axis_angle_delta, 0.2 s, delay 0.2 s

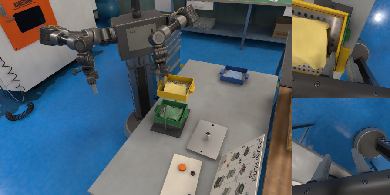R 413 -408 291, 0 0 -100, -100 -1 0, 49. L 515 -11 282, -1 -1 -100, -66 -75 1, 25. Base. Camera 1496 -347 1041, -75 18 -64, 30 95 -9

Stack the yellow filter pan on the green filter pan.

right position: 0.0 0.0 0.0
left position: 0.0 -3.5 -2.3; rotation: 0.48 -0.88 0.04 0.6; gripper: 0.0
base: 0.0 0.0 0.0
